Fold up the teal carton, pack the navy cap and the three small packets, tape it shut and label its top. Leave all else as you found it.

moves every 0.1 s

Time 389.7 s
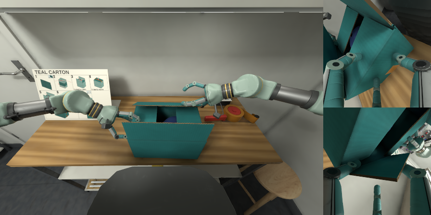C545 R531589349418550529446416491080t500449646i537524647m458524647e629552282 L468609326577564499467539414079t500548646i541477647m459475647e370556283 E500545

R503498505491503501500t500499500i517498499 Li488503499m503502500
R503498509485506503500t500500501
R504498512478508505500i516498499 Lm502502500
R504498514474510507500
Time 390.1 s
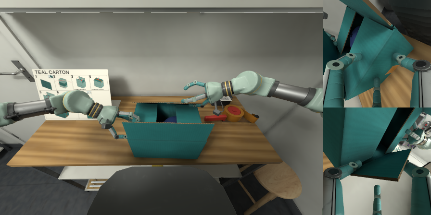C545 R532589353418550526451414511082t500451647i545524646m458524647e627552284 L468609326577564499467539414079t500548646i541476647m460476647e370556283 E500545

R504499515472511508500t500499500 Li489504499
R504501515471511509500i508499500 Lm501501500
R504503514470511509500i505498500
R504503513470511509500
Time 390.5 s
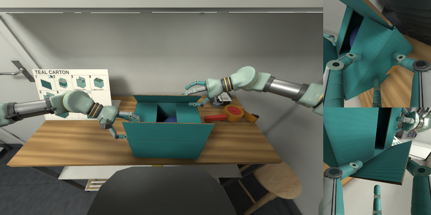C545 R534589357415549521463418543085t500453647i552522646m458524647e625552288 L468609326577564499467539414079t500548646i541476647m459477647e370556283 E500545

R506503510472511509500i499500500
R508501506475509509500i493501501 Li490503499
R513498501483506508500t500496500i490502501 Lm500499500
R519495496491503506500i491502500
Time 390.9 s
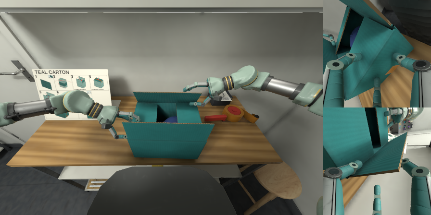C545 R536589359413546517475428565082t500451647i545523647m458524647e623553289 L468609326577564499467539414079t500548646i541476647m460477647e370556283 E500545

R524493495498501505500t500496500 Li490503499
R527493495502500503500t500500499 Lm499499500
R527494496503499503500t500502500
R526495497503499502500 Li491503499
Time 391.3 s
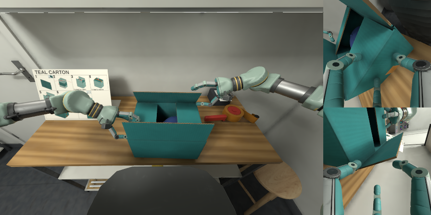C545 R544587358411542517478427565081t500451646i542524646m458524647e627555285 L468609326577564499467539414079t500548646i541476647m459476647e369556283 E500545

R521496497
R515496497502499501500
R509496498
hold
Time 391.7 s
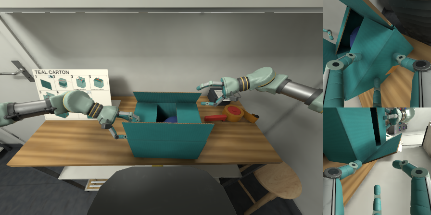C545 R549586357410541517478425563081t500452647i542524646m458524647e629555282 L468609326577564499467538414080t500548646i541476647m459476647e369556283 E500545

Li492503499
R500499499
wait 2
R500493497502501501500
R500485496504504501500
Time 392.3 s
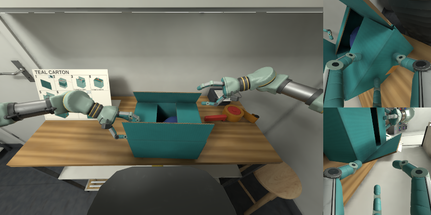C545 R550586357410541517478425563081t500452647i542524646m458524647e629555282 L468609326577564499467538414080t500548646i541476646m459476647e370556283 E500545

R501470492508508502500
R501455489513513504500
R502442486516516505500 Li492503500
R500438485518518506500
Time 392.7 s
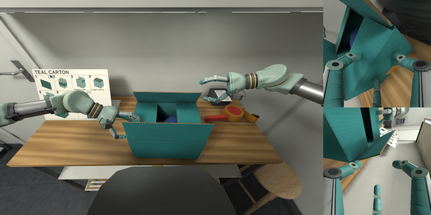C546 R550577355412537529485419557081t500452647i542524646m458524647e634553273 L468609326577564499467538414080t500548646i541476646m459476647e370556283 E500545

R488448488515514505500
R473464492510510503500 Li493502500
R459480496505505502500
R451489499
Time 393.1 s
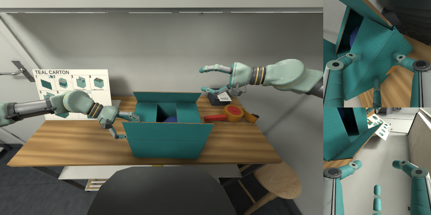C545 R544561353416527547497411545081t500452647i542524646m458524647e636548269 L468609326577564499467538414080t500548646i541476647m459476647e369556283 E500545

R450495499e480473529
R454498498e479468527
R467505493e484473518
R482512488e491482508
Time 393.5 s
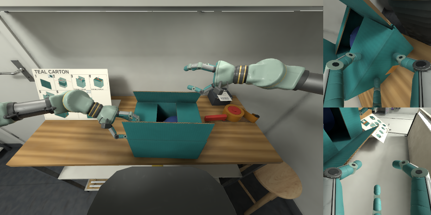C545 R530560353416526548498411545081t500452647i542524646m458524647e631539277 L468608326577564499467538414080t500548646i542476647m459476647e370556283 E500545

R493517482
R498519478
R499522474 Li493503499
R498528473499499500500 L500500499i493503499
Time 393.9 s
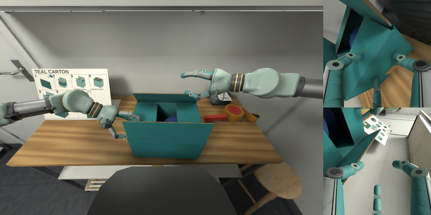C545 R528565348416526548498410545077t500457646i542524646m458524647e631536275 L468608326577564499467538414080t500548646i542476647m459476647e370555283 E500545

R494532481493494499500t500493501e500518505 L497494500500501499500
R490535491485489498500t500490501 L492485499500502496500i496502500
R486536503477485498500t500487501 L482474495500503491500t500496500i495505500m505503500
R483535509472484498500t500487501 L473464488500503487500t500492499i494505499m509505498
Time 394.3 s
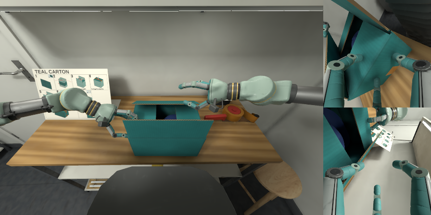C545 R526575343413532537493417555077t500456646i542524646m458524647e630540278 L466604326579561498467539414076t500548646i537477646m460477647e368556282 E500545

R483534512467486498500t500488501 L466457478501504485500t500491499i493505499m510506498
R483532514463487498500 L466455469504505485500t500498500i499501500m502501500
R484531516459489497500 L477457466512510489500t500499501i499501501m501501501
R485529518458491496500 L490461467520514493500t500495500i494504499m506503500
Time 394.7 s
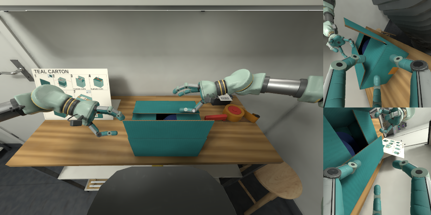C545 R521586347410543510481443580082t500450647i542524646m458524647e621543291 L457591318587549495469547418063t500541646i533481646m466481646e361556266 E500545

R489527515465496496500t500496500 L501464469526518498500t500499500i499500500m501500500
R494523511475500496500 L506466471529520500500t500496499i495503499m505503499
R498517505t500499500 L508467471530521501500t500498501i501499501m500500501
Rt500502500 L509466470531521501500t500498500i498501500m502502500
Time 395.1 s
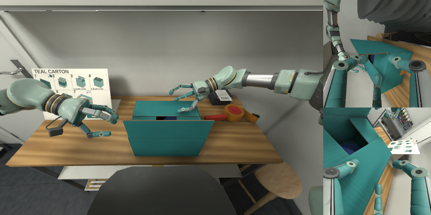C545 R519592351412547493477472593082t500445647i542524646m466527646e611544301 L457580309587549492456569442053t500537646i529483646m471483646e359553261 E500545

Rt500504500m493499501 L512468472530520501500t500495499i493504498m507504498
Rt500505500m491498501 L518471475527518501500t500499500i500500501m500501500
R499505499499500500500t500505500m489498501 L536479482519513501500t500496499i496502499m504502499
Rt500505500m488497501 L555487489511508501500t500499501i503498501m497498501e518486545
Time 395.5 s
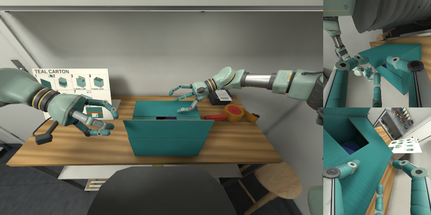C545 R519593351412547492478473594080t500448646i542524646m466528646e610544302 L461572302585552490448580472048t500534646i527485646m473485645e359551263 E500545

Rt500504501m488496501 L569493495t500498500i497502500m503501500
Rt500504501m493493500 L575496499t500501501i503499501m497498501
Rm496492500 L574498500i502499501m498499501
Rt500504500 L570498501
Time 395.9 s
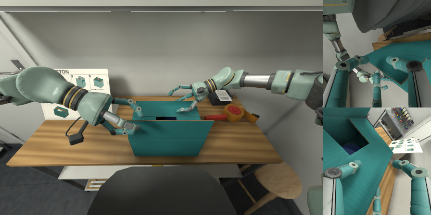C545 R518594351412547491478475594085t500451647i542524646m453526647e610544302 L484571300584554489445581480048t500533646i528484646m472484646e369546282 E500545

R500503499m500493500 L565498502
Rm502493500 L559498504e547475548
Rm503493500 L542499513501500499500e537482534
Rm504493500 L524499523502499499500e522492520
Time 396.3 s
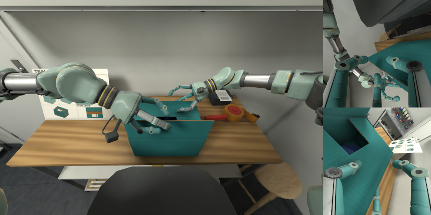C545 R518594351412547492478475594084t500452647i542524646m453525647e610544301 L503570301584553489446582480050t500533647i528484647m472484646e384538298 E500545

Rm505493500 L509502529
Rm506493500 L501504532503499500500
L498509532
Rm507492499 L498514532504500500500
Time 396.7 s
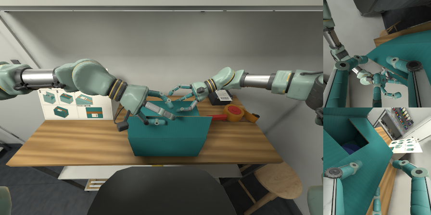C545 R519594351412547492478475594083t500453647i542524646m454526647e610544301 L505571311584553491446582481049t500533646i528484647m472484646e387540301 E500545

Rt500502499m508491499 L497519531504499501500
Rm509491499 L495524530505498502500
Rm510491499 L494527526505498503500
Rt500501500m510490499 L493529521505498503500t500505501
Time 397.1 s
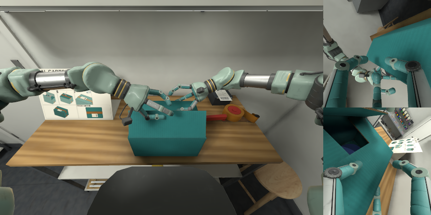C545 R518594351412547492478475594082t500453646i542524646m455525647e610545301 L505578320584555494445582484047t500529645i528484647m472484646e388544302 E500545

Rm510490499 L492530516505498504500t500506502
Rt500500501m511490499 L492531511505498504500t500508502
L493529507504498504500t500509502
Rm512490498 L495525504t500510502
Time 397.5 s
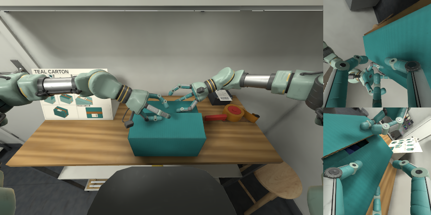C546 R518594351412546492478475594082t500453647i542524646m455525647e610544301 L503586324582558499443581487046t500529645i528484647m472484646e388546303 E500545

L496517501t500511502
R499500497502499500500t500499500m513490498 L498509500
R499491495509496502500 L499496498500500500500t500510502
R498479493517493505500m513489498 L501485496499500499500t500510502
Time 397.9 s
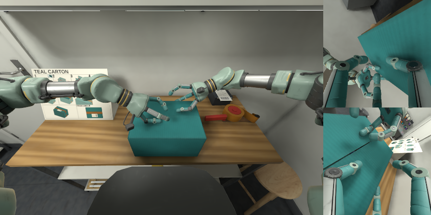C546 R518594351412546492478475594082t500453647i542524646m456525647e610544301 L502590325581559500442580488049t500532646i528484647m472484646e388548303 E500545

R497467492525489509500m513490498 L503475493498501498500t500509502
R499459493529488511500m511492498 L504470489497502497500
R508459499527489512500m498503501 L505469485496502496500t500504501
R516462505521492512500t500498500m492507502 L505472484495502496500t500502501
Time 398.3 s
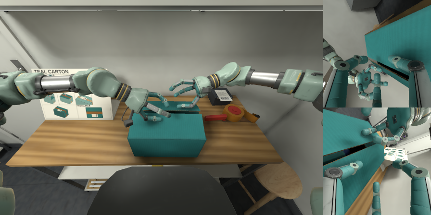C546 R518583349409540493471447580071t500454647i542524646m468516645e614545298 L503582323582556497444581486053t500538647i528484647m472484646e388545302 E500545

R517473507513496510500m491508501 L504480487t500501501
Rt500498500 Lt500499500
Rt500498500 L501494495499501499500t500498500
Rt500499500 Lt500497499
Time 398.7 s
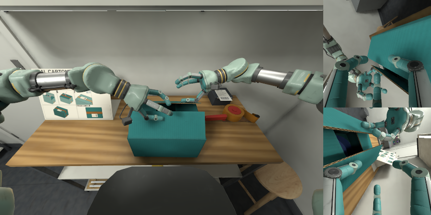C546 R522576351406533494473436572080t500452647i542524646m459524646e616547296 L504577320584555494445582484053t500538648i528484647m472484646e388544302 E500545

Rt500501500 Lt500497499
Rt500501500 Lt500497499
L500499499
Lt500498500
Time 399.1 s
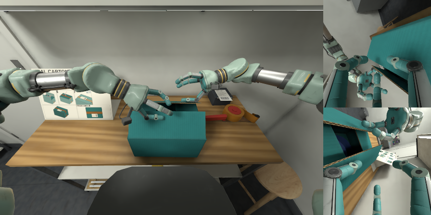C546 R522576351406533494473436572080t500452647i542524646m459524646e616547296 L504577319584554494446582484050t500534647i528484647m472484646e388544302 E500545

R500498499
R508493503 L500498497
R518486509502499501500 L499496495
R525483511508497501500 L498491491
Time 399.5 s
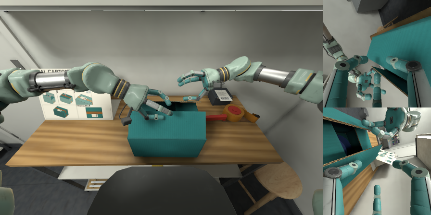C546 R526574353406532494473436572080t500452647i542524646m459524646e616546296 L504577319584554494446582484049t500532647i528484647m472484646e388544302 E500545

R527483509515495501500t500499500i501500500m499501500 L496487487
R523488503522492500500 L493484484499500500500
R517493497528490500500 L489483483499500501500
R512498492532488499500t500499500m499500500 L484485487498499503500
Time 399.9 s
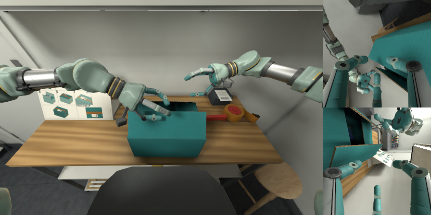C546 R533571354406534494468421552081t500451647i542524646m458525646e618546294 L502572315584554494445582483049t500533647i528484647m472484646e385541299 E500545

R509500490534487499500t500499500i501501500 L479488493497497506500
R508501488535487499500 L475492498495496509500
R508502488535487499500t500499500i501501500m499501500 L471494502495495511500t500501500
R508502488535487499500 L469496504495495511500
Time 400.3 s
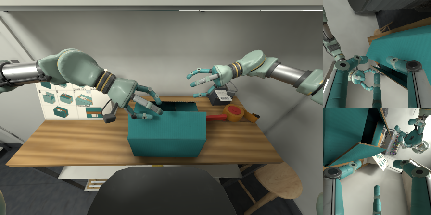C546 R535572351408538494462409514083t500450647i543525646m457525646e621548291 L494570315578562495439576477049t500533647i528484647m472484646e382537295 E500545

R508501488535487499500t500499500i501501500m498501500 L469497505495495512500
R508501489535487498500t500499500 L468497505495495512500
R508501488535487498500t500498500 L469497505495494512500i501499500m499499500
R509502489535487498500t500499500i501500500 L468497505495494512500
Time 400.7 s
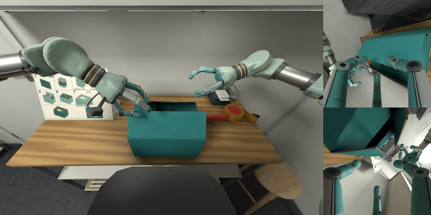C546 R538573348409541496460411479085t500449647i544526646m456525646e624549288 L485570316571570495432567471050t500533647i529484647m472484647e379533291 E500545

R508502488534487498500t500499500m499501500 L469497505495494512500
R508501488534487498500 L469497505495494512500
R508501488534487498500t500499500i501501500m499501500 L469497505496494512500t500501500m499500500
R509501489535486498500t500499500 L468497505496494512500
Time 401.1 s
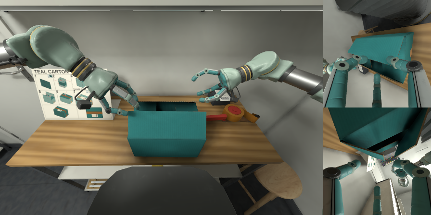C546 R541574344411545500465429439087t500448647i545526646m455526646e627551283 L474569319561579496426555462052t500534647i529483647m471483647e377530287 E500545

R508501489535486497500t500498500i502501500m499501500 L468497505496494512500e498486491
R508502489535486497500t500499500 L468497505496493512500
R508502488534487497500t500499500m499500500 L469497506497493512500i501500500
R508502488534487497500 L469497505497493512500
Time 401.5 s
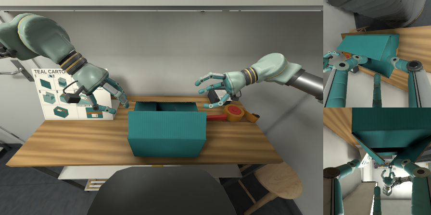C546 R543575341412547504474459413090t500447647i546526646m455526646e631552279 L464569321551586497423544454053t500534647i530483647m470483647e376526284 E500545

R509501488534487497500t500499500i501501500m498500500 L469497505497493512500
R509501489534486497500 L469497505497493512500
R508502489534486496500t500499500i501501500m499501500 L469497506498492512500t500501500
R508502489534486496500t500499500e509503485 L469497506498492512500
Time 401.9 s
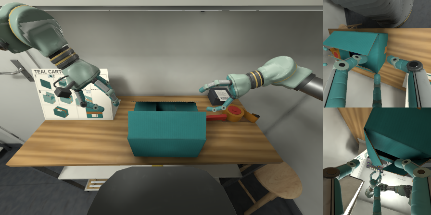C546 R546576339413549508485490402092t500446647i547527646m453527646e634554274 L455569323541591497421534448053t500535647i530483647m470483647e375523282 E500545

R508502489535486496500t500499500i501501500m499501500e508502485 L468497505498492512500
R508502488534486496500t500499500 L468498505498493512500
R508502488534486496500t500499500i501501500 L469498505498493512500i501499500m499499500
R509502488534486496500t500499500i501500500 L469498505499492512500
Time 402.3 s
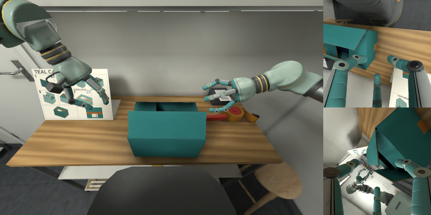C545 R549577335414549514502531405094t500445647i547528646m453527646e637555268 L444569326528596498423522440054t500535647i531483647m470483647e375520280 E500545

R508502489534486496500t500499500i501500500m499501500 L469497505499492512500
R509502489534486495500t500499500 L469497505499492511500
R508502489534486495500t500499500i501501500m498501500 L469497505499492511500
R508502489534486495500t500499500 L470498506499492511500
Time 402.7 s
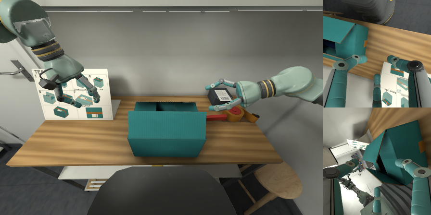C545 R551578332414548519518563424096t500444647i548528646m451528646e639557262 L434568328516599500426512434055t500535647i531482647m469482647e375517278 E500545

R508502489534486495500t500499500i502501500 L471498505500492511500
R509502489534485495500t500499500 L473498505500493511500
R509502489534486495500t500499500 L476498504500494509500e505490498
R508502489533486495500t500499500 L480498503500495508500
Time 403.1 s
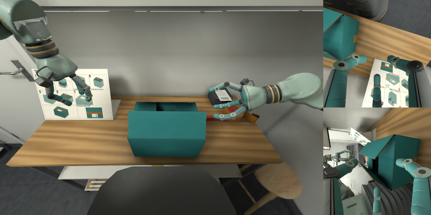C545 R554579329414545523532584455098t500443647i550529646m451528646e641558256 L425568330506600500431504428055t500535647i531482647m469482647e376515277 E500545

R508502490532487495500 L484498502500496506500
R506501492527489496500 L488498501500497505500
R505501493520492497500 L492499500
R502500495513495498500 L495499500
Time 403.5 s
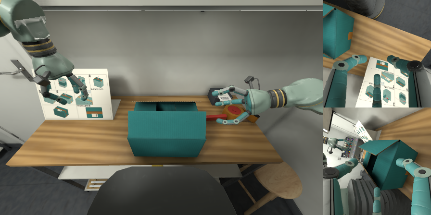C545 R556579327413542525540590484099t500442647i550529646m451528646e642558252 L421568331501600500433500426055t500535647i531482647m469482647e376513276 E500545

hold
hold
hold
hold
hold
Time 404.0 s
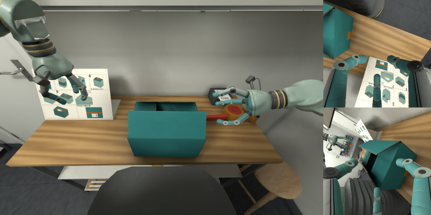C545 R556579327413542525540591488099t500442647i550529646m451528646e642558251 L421568331500600500433500426055t500535647i531482647m469482647e376513276 E500545

B500496499
B500489496
B499479492
B499469488
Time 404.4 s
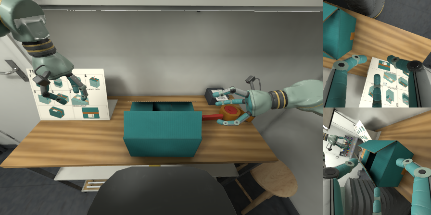C546 R557579327413543525541590488099t500442647i550529646m451528646e645558250 L421568331501600500433501426055t500535647i531482647m469482647e378513276 E500545

L506497498500500501500 B498460485
B498452483
B498446481
B497441479
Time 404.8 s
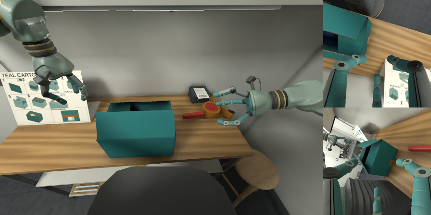C545 R557580327413542526540591488099t500442647i550529646m451528646e639558252 L421568331500600500433500426055t500535647i531482647m469482647e373513275 E500545

B497437477
B497435475
B496434475
B496434475
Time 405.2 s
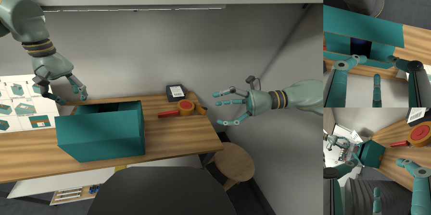C546 R556580327413542525540591488099t500442647i550529646m451528646e639558252 L421568331500600500433500426055t500535647i531482647m469482647e372513274 E500545

B497435476
B497438478
B497443480
B498450481
